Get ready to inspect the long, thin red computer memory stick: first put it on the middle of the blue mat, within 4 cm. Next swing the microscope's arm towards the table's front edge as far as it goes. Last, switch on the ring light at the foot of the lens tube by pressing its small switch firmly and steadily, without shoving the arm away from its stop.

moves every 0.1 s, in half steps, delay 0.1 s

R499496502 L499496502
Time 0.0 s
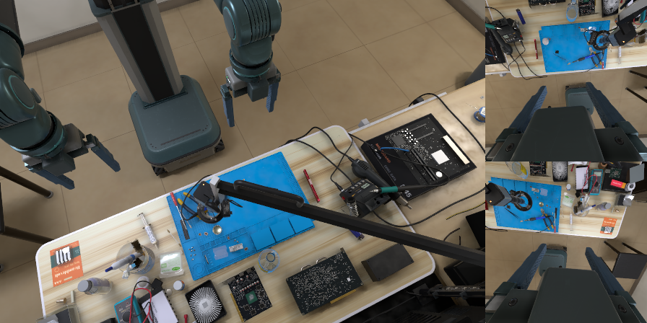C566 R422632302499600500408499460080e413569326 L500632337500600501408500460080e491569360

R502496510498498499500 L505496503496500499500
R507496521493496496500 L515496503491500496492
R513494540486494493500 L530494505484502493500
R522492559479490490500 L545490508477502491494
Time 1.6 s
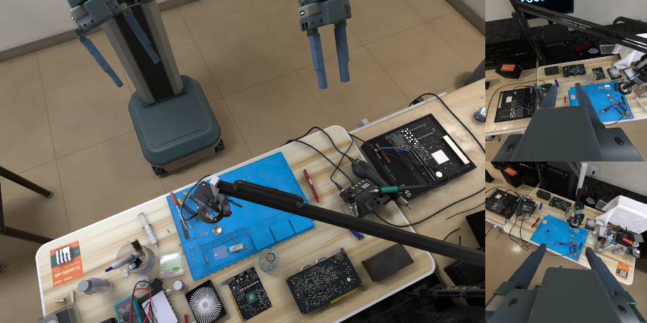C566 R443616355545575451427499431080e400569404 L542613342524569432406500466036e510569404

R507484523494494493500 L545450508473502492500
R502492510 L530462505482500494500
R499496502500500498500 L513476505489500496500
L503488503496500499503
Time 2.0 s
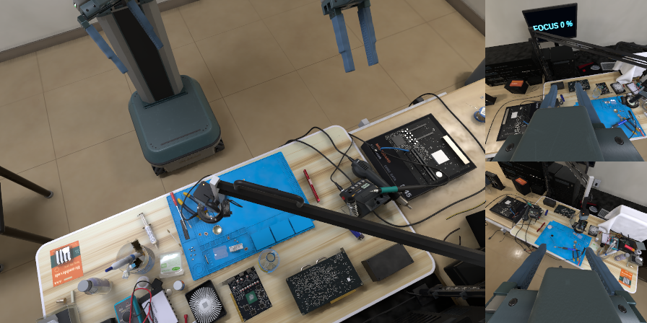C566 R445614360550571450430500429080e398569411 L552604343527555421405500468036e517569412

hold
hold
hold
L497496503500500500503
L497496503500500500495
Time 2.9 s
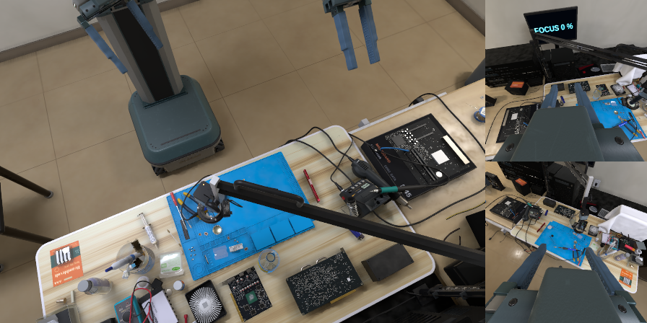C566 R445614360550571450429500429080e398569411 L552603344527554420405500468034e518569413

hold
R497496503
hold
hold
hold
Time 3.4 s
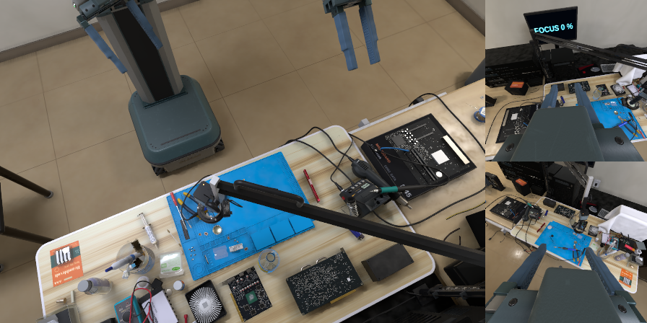C566 R445614360550571450429500429080e398569411 L552603343527554420405500468034e518569412

R497498503 L497498503
R497502503 L497502503
R499510502e500512500 L499508502e500512500
R499516502e500520500 L499516502e502520500
R499522502e500526500 L499522502e500526500
R499528502e500532500 L499528502e500532500
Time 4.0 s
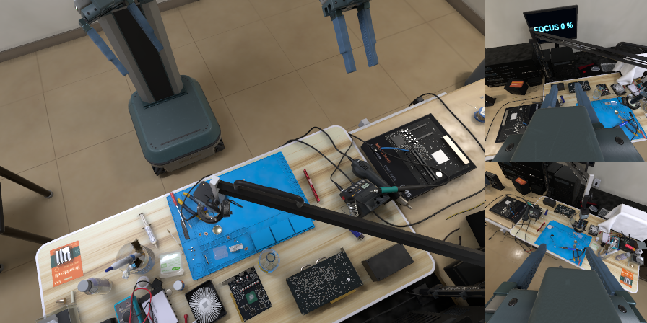C566 R445616360550571450429500429080e398572411 L552606343527554420405500468034e518572412

R499536502e500538500 L499534502e500538500
R499540502e500542498 L497540503e500542500
R497546503e501542498 L496544501e500542498
R496552501e503544495 L498550500e501544496
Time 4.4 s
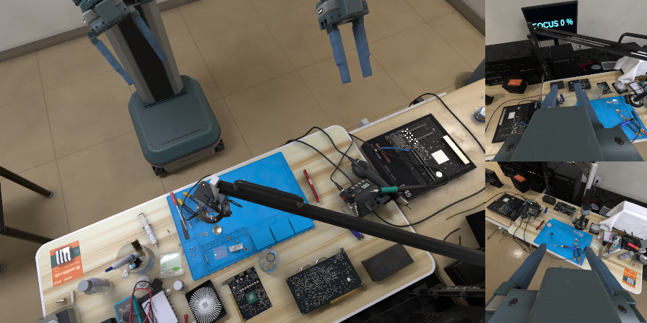C566 R445624360550571450429500429080e398580411 L552614344527554420405500468034e518580413

R498550500e505542495 L499550502e503542495
R499550502e503542497 L499550502e501542498
R497548503e502542500 L497546503e500542500
R499548502e501542498 L497544503e500542500
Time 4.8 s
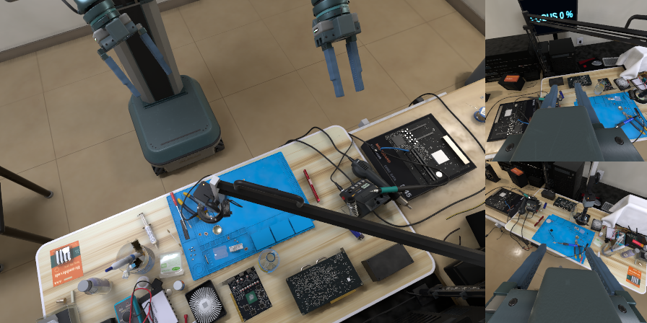C566 R445635360549572451429500429080e398590410 L552625343527555421405500468034e518590412

R499546502e500542500 L497544503e500542500
R499548502e501542498 L498546500e501542498
R497548503e501542498 L498546500e501542498
R498548500e501542498 L499546502e502542500
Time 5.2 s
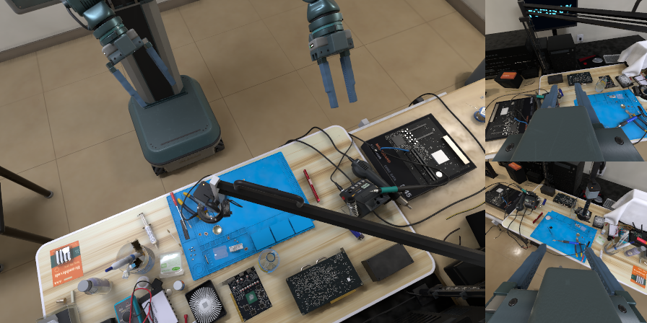C566 R445645360549572451429500429080e398600410 L552635344527555421405500468034e518600412

R498548500e501542498 L499546502e502542500
R499546502e500542500 L499544502e500542500
R497546503e500542500 L499544502e500542500
R497546503e500542500 L497544503e500542500
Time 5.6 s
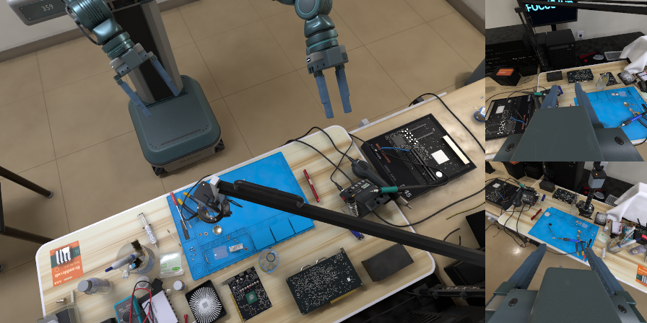C566 R445655360549572451429500429080e398610410 L552645343527555421405500468034e518610412

R499548502e501542498 L497546503e500542498
R499550502e501544498 L498548500e501544498
R498546500e500542498 L498544500e502542500
R498546500e500544500 L499544502e500544500
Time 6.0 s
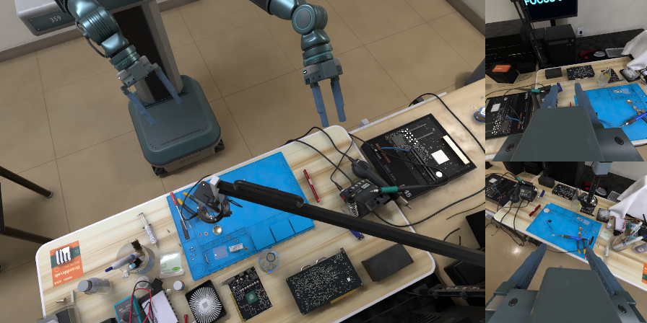C566 R445665360549572451429500429080e398620410 L552655344527556421405500468034e518620412

R499546502e500544500 L499546502e500544500
R499548502e502542500 L499546502e502542500
R499548502e501542498 L498546500e500542500
R498546500e500542498 L499544502e500542500
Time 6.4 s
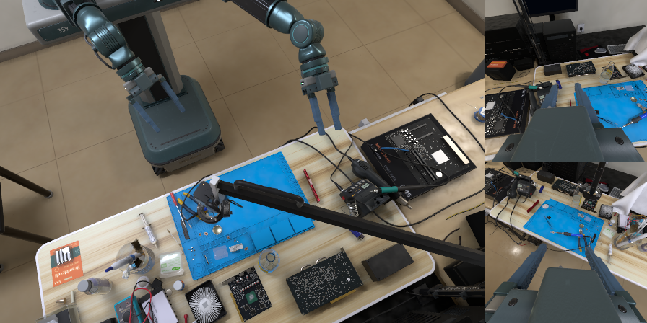C566 R445675360549572451429500429080e398630410 L552665344527555421405500468034e518630412

R498546500e500544500 L499544502e500544500
R499548502e501542498 L499546502e500542500
R499546502e500542500 L498544500e500542500
R499546502e500542500 L496544501e500542500
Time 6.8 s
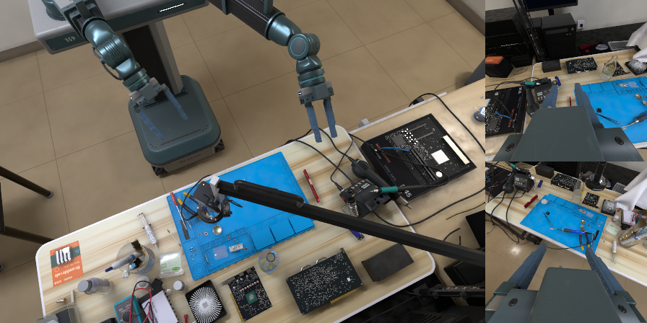C566 R445685360549572451429500429080e398640410 L552675344527555421405500468034e518640412

R497548503e500544500 L497546503e500544500
R498548500e501542498 L499546502e502542500
R498546500e500542498 L499544502e502542500
R499548502e500544500 L498546500e502544500
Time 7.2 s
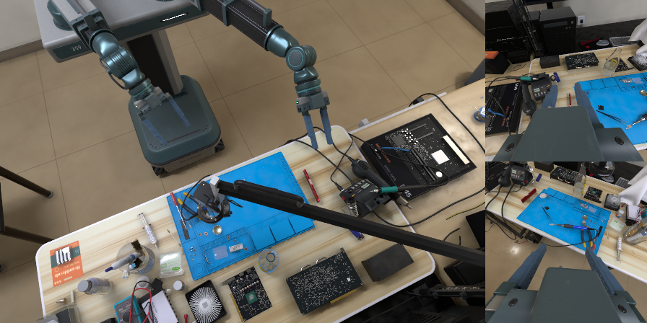C566 R445695360549572451429500429080e398650410 L552685344527555421405500468034e518650412

R499548502e500544500 L498546500e501544498
R498546500e500542500 L498544500e500542500
R498544500e498544500 L499542502e500544502
R499538502e497542503 L499536502e499542504
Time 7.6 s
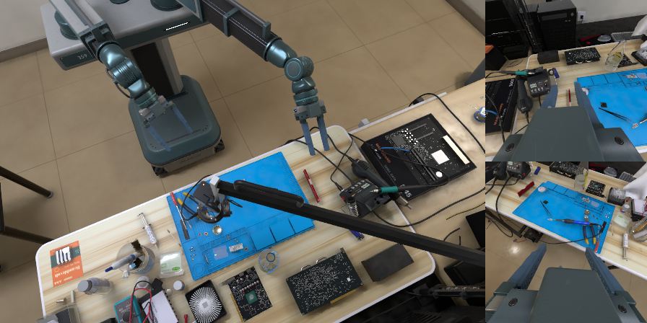C566 R445705360549572451429500429080e398660410 L552695343527555421405500468034e518660412

R499530502e497538505 L499528502e499538504
R499522502e499526502 L499520502e500526502
R498514500e500516500 L499512502e500516500
R498506500e500510500 L498506500e500510500
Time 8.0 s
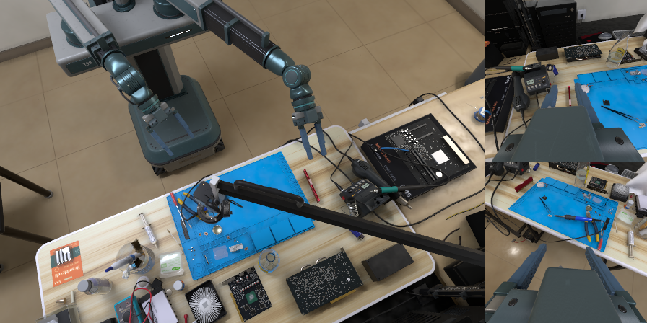C566 R445712360550571450429500429080e398668411 L552702344527554420405499468034e518668413

hold
hold
L499496502
R499502502 L499502502
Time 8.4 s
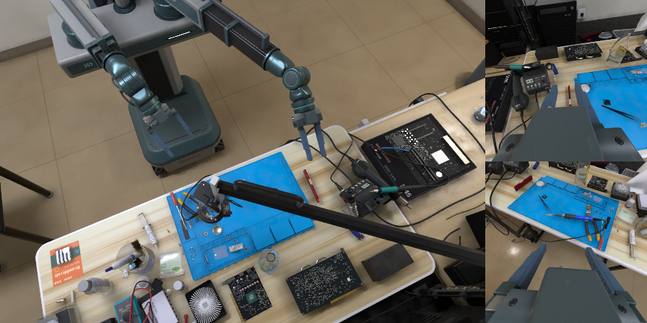C566 R445714360550571450429500429080e398669411 L552703343527554420405499468034e518669412

R499514502e500516500 L499512502e500516500
R499528502e500530500 L498526500e500530500
R498542500e501540498 L498540500e501540498
R498552500e505544495 L499552502e503544495
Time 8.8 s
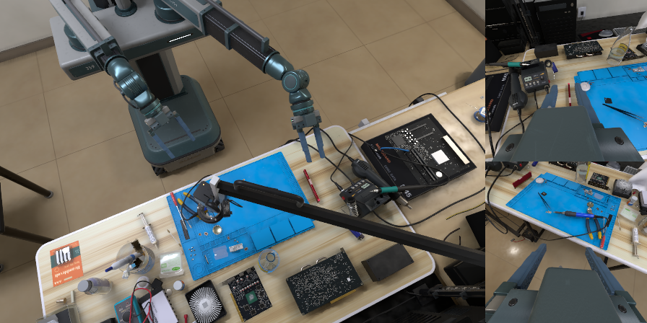C566 R445718360550571450429500429080e398673411 L552708344527554420405499468034e518673412

R498554500e505544495 L499554502e503544495
R499550502e503544497 L498548500e501544498
R499548502e502542500 L498544500e501542498
R499546502e500542500 L499544502e500542500
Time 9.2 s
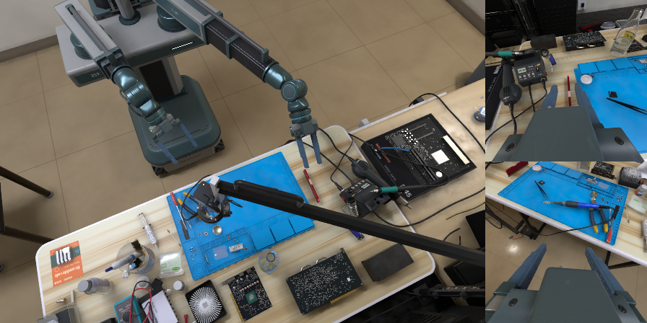C566 R445729360549572451429500429080e398683410 L552719344527555421405500468034e518683412

R498546500e501542498 L499546502e502542500
R498546500e501542498 L498544500e502542500
R500540500e499542502 L498538500e500542502
R499526502e497536505 L499524502e499536504
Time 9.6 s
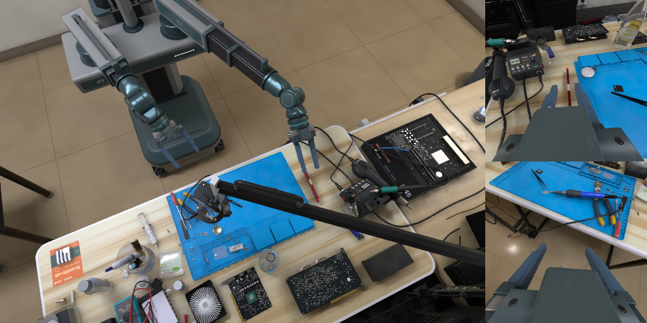C566 R445739360549572451429500429080e398693410 L552729343527555421405499468034e518693412

R499510502 L499508502
hold
hold
hold
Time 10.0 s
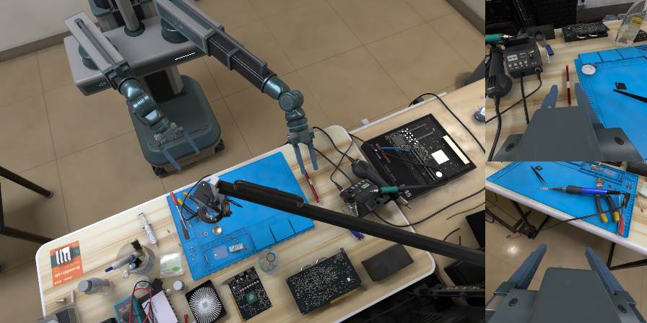C566 R445742360550571450429500429080e398697411 L552731344527554420405499468034e518697412

L500498500
L501502494502502500500
L501510485506502501500
L504520474513500503500
L506528466515500505500
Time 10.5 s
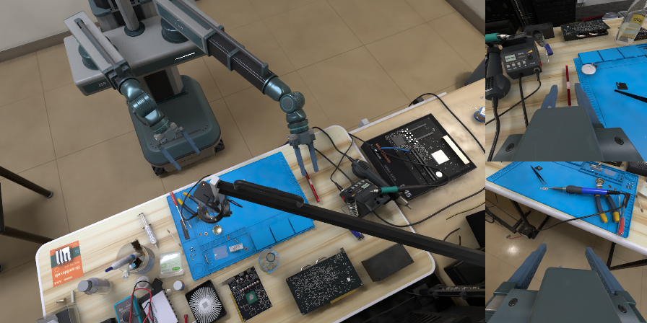C566 R445742360550571450429500429080e398697411 L552733342526556421405500469034e519697410

L506530466518500506500
L506526472518500506500
L502518483513500505500
L501510494509500502500
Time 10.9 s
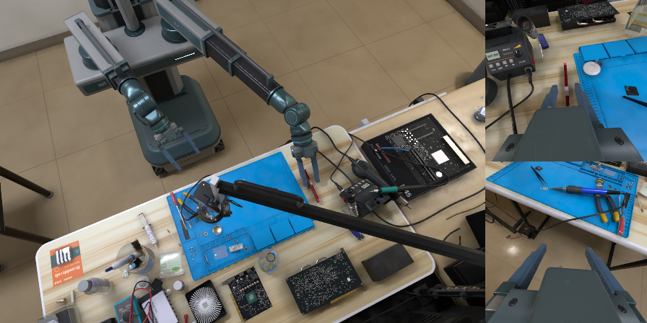C566 R445742360550571450429500429080e398697411 L554739334524566429405500469034e523697399

hold
hold
L498496500500500500472
hold
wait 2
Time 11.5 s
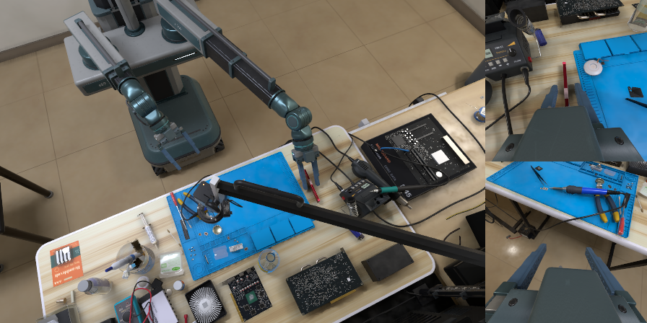C566 R445742360550571450429500429080e398697411 L554741333523569432405500469034e523697396

hold
hold
hold
L499496502500500500497
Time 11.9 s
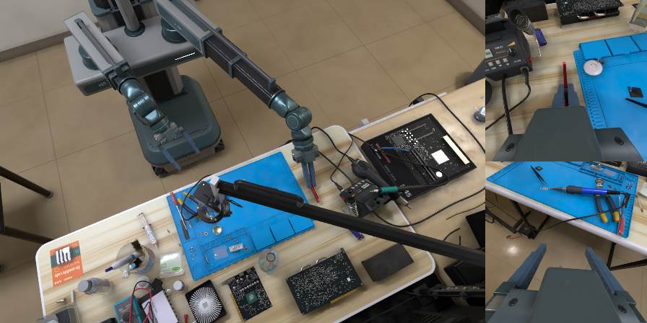C566 R445742360550571450429500429080e398697411 L554741333523569432405500469007e523697396

hold
hold
L500496500500500500504
hold
hold
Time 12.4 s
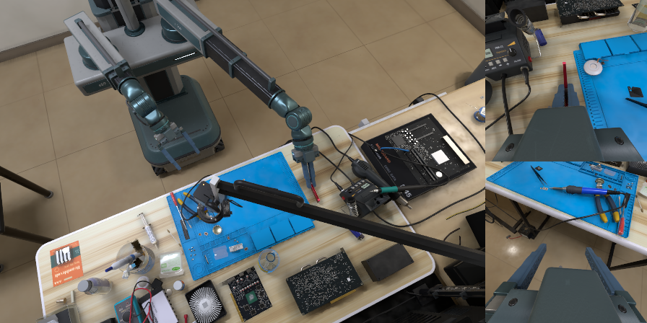C566 R445742360550571450429500429080e398697411 L554741333523569432405500469006e523697396

L499496502
hold
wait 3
L496488499496500499500
L489476496489502496500
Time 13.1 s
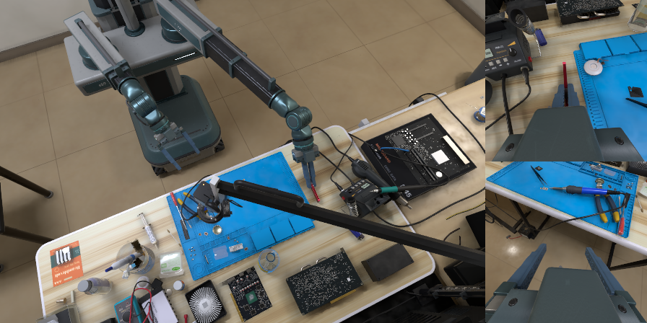C566 R445742360550571450429500429080e398697411 L554741333523569431405500469006e523697396

L473464490482506494500
L455454482476510493500
L431458475478518495500
L413470469485526497500
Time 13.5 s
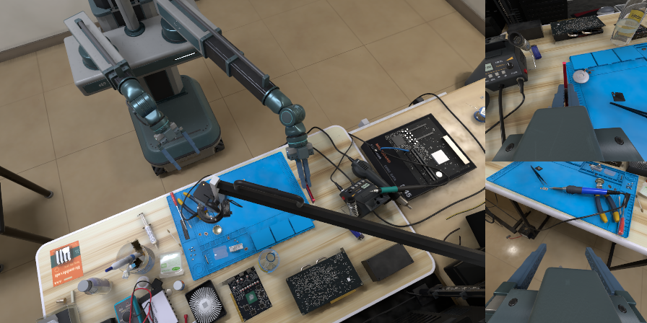C566 R445742360550571450429500429080e398697411 L546734330521558421403500474006e519697399

L404484467494532499500
L401494470500536500500
L399498470502538500500
L399500470502538500500
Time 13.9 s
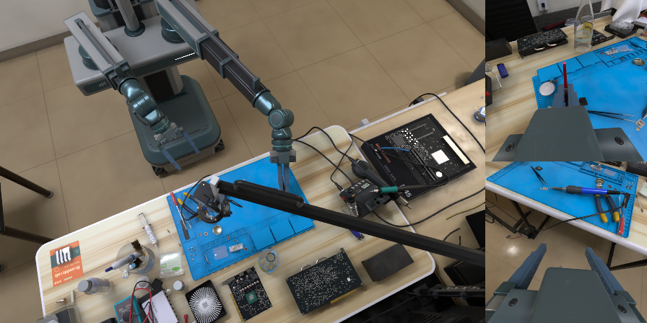C566 R445742360550571450429500429080e398697411 L525732323501554416400500499006e511697397

L401500472502536500500
L403502473504534499500
L410508476506530499500
L421512479510524498500
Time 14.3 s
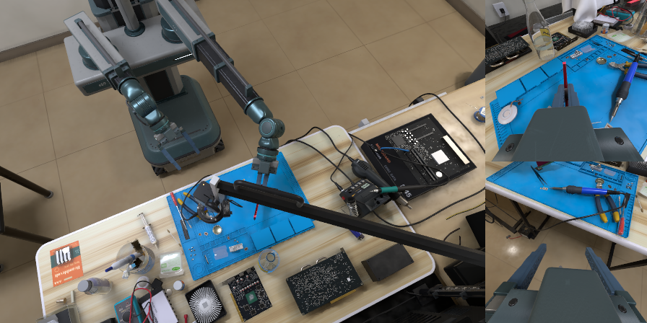C566 R445742360550571450429500429080e398697411 L504733316480557420403500525006e504697389

L439516485512516497500
L457518490514510497500
L474516496511506495500
L489510498507502496500
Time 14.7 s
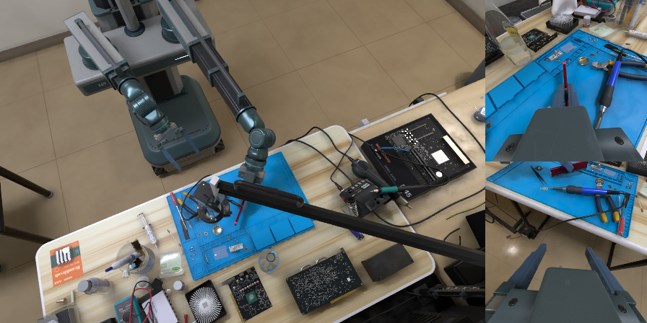C566 R445742360550571450429500429080e398697411 L492737313472564428407500536006e498697381

L496502501504500499500
hold
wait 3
L500498502502500500500
L500502502503500497500
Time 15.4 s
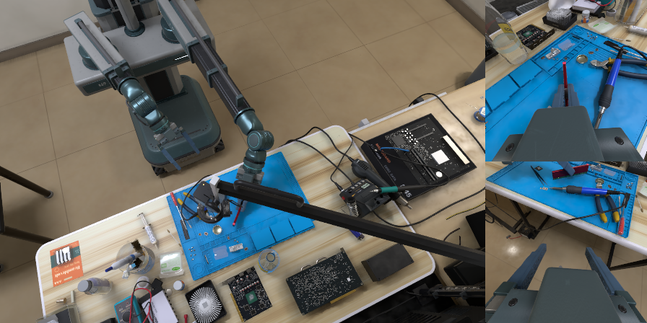C566 R445742360550571450429500429080e398697411 L491739313472566430407500536006e497697380

L499504502503500497500
L499504502506500499500
L500504502506500499500
L499496502500500500500
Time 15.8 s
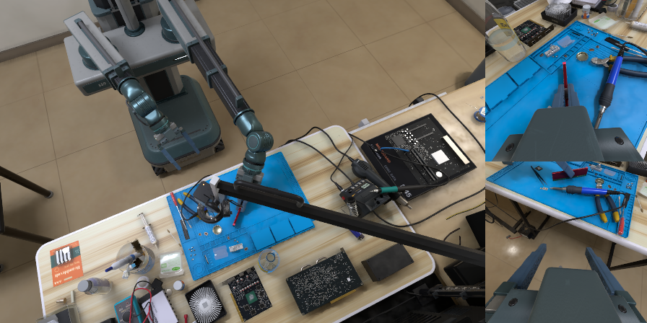C566 R445742360550571450429500429080e398697411 L491740313473568432407499536006e496697379

hold
hold
hold
L500496500
hold
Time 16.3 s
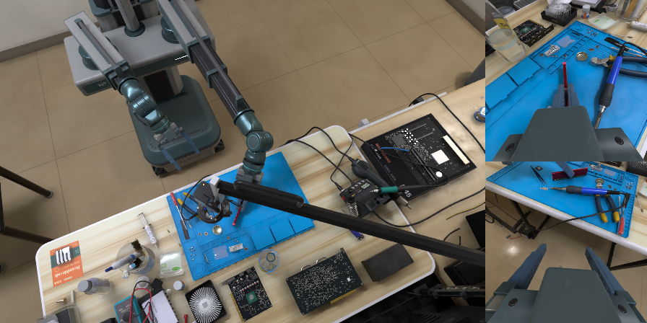C566 R445742360550571450429500429080e398697411 L491740313473568432407500536006e496697379

L500496500500500500523
hold
L499496502
hold
hold
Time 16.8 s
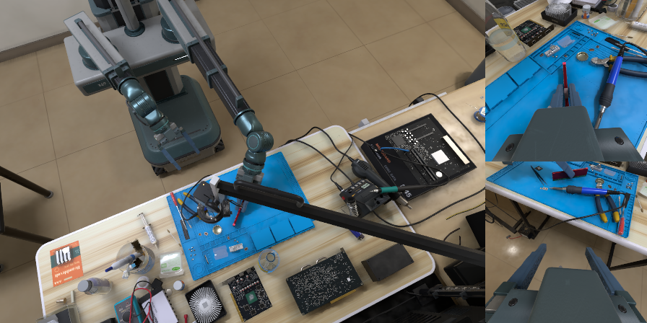C566 R445742360550571450429500429080e398697411 L491740313473568432407499536019e496697379

hold
hold
L501488504494500501500
L502476510489500505500
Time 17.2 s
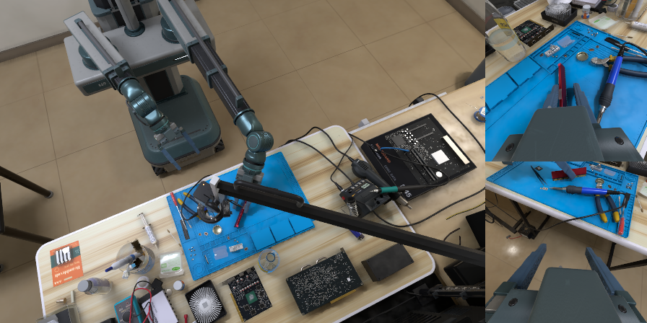C566 R445742360550571450429500429080e398697411 L491740313473567431407500536029e496697379

L509462522481500506500
L516452533475500508500
L530462550481498506500
L544480566491494504500
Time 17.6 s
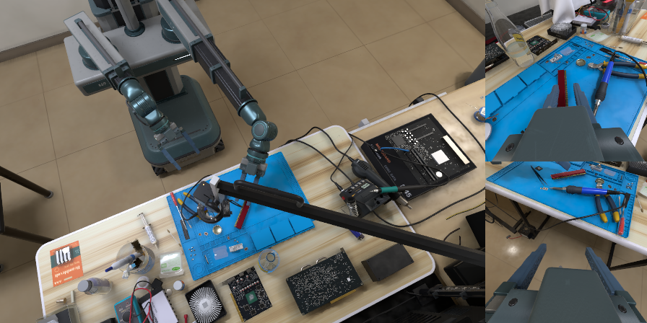C566 R445742360550571450429500429080e398697411 L494732319470556422407500536029e499697388

L555494578498494500500
L558502583502494500500
L561506585504494499500
L561506586506494499500
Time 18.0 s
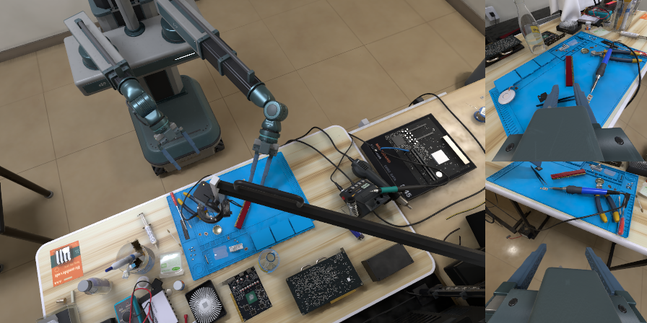C566 R445742360550571450429500429080e398697411 L506732336474555421405500531029e507697404

L561506586506492499500
L558506583505492497500
L548504567
L533502546504496499500
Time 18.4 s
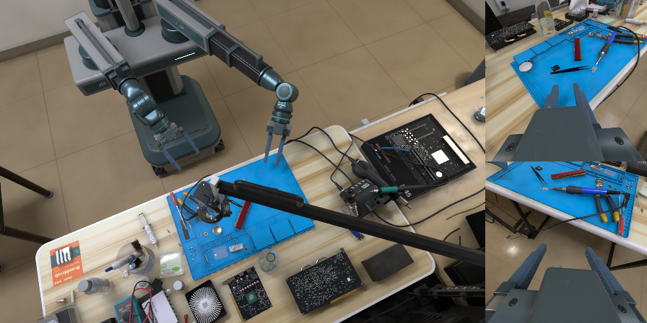C566 R445742360550571450429500429080e398697411 L520734354478558421404500526029e514697420

L516502525
hold
hold
L500496500
hold
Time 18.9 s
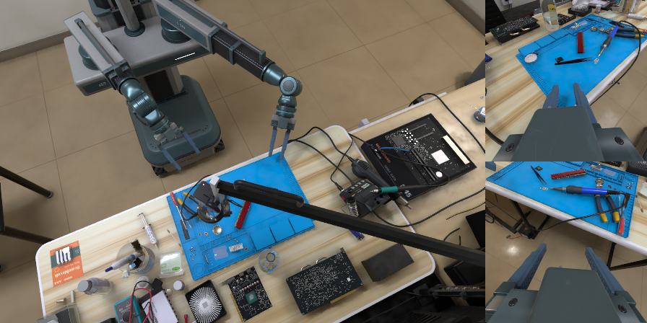C566 R445742360550571450429500429080e398697411 L523734359479559422403500525029e517697425

hold
R498492500 L498492500
R498486500e500488500 L498486500e500488500
R499478502e500482500 L498478500e500482500
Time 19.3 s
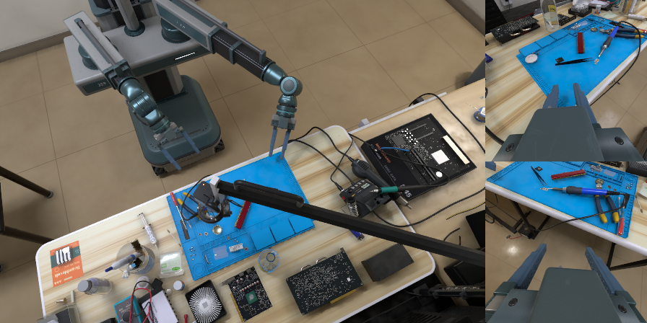C566 R445741360550571450429500429080e398697411 L523734359479559422403500525029e517697425

R499472502e500476500 L499472502e500476500
R498466500e500470500 L499466502e500470500
R498460500e500464500 L498460500e500464500
R500454500e500460500 L498454500e500460500
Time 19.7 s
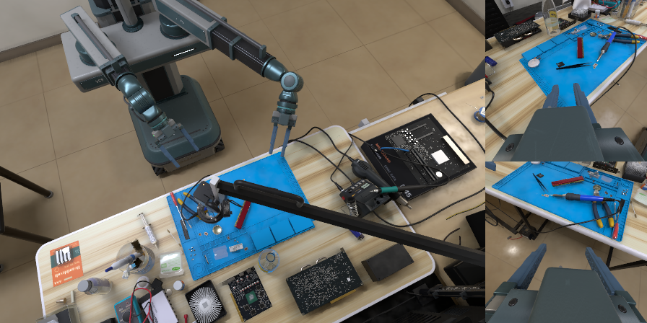C566 R445735360550571450429500429080e398692411 L523728359479559422403500525029e517692425

R500450502e499456502 L498448500e500456502
R499444502e497456505 L499442502e501456504
R498440500e495456505 L499440502e501456506
R498444500e497458503 L499444502e501458504
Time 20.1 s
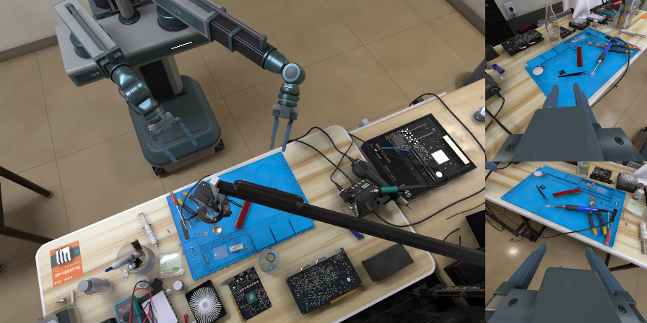C566 R445724360551570449429500429080e398682411 L523717359479558421403500525029e517682425

R499446502e499458502 L500446500e502458501
R499448502e500456500 L500448500e502456500
R498446500e498456500 L498446500e500456500
R498448500e500458500 L497448503e500458502
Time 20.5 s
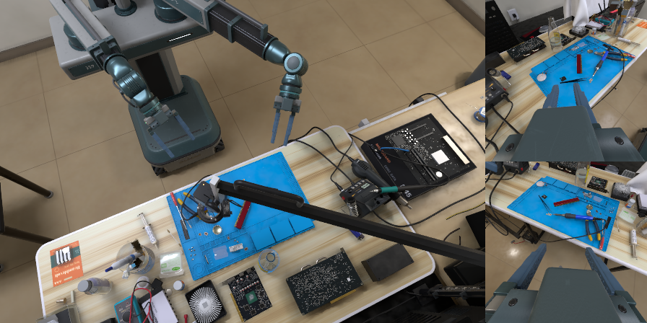C566 R445714360551569449429500429080e397672412 L523707359479557421403500525029e518672426

R499448502e500456500 L499448502e500456502
R499448502e500458500 L498448500e500458500
R498448500e500458500 L498448500e500458500
R498446500e500458500 L499446502e500458502
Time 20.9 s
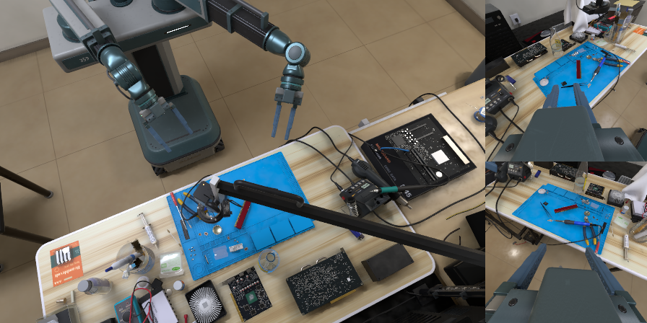C566 R445704360551569449429500429080e397662412 L523697359479557421403500525029e517662426

R498446500e499458502 L499446502e500458502
R499446502e499456502 L498446500e500456502
R499448502e500456500 L498448500e500456500
R499448502e500458500 L498448500e500458500
